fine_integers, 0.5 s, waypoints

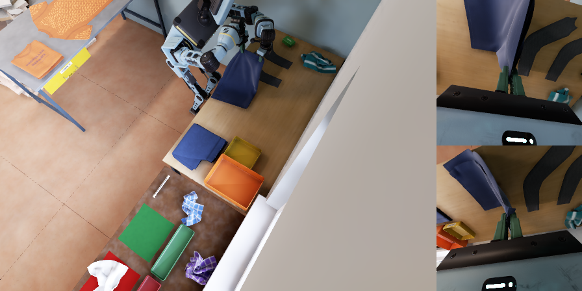R 438 -13 307, 27 -6 -96, 5 100 -5, 7. L 578 -16 307, -7 -4 -100, 1 100 -4, 6. Base. Camera 1031 -1176 1725, -23 31 -92, 84 54 -3
43842,-1336,30692,569,28655,-743,694,57827,-1602,30654,-155,-30700,662,623,0,0,0

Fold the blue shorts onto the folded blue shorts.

43842,-1336,34892,561,28743,-856,571,57827,-1602,34854,-163,-30621,618,443,46,44,5
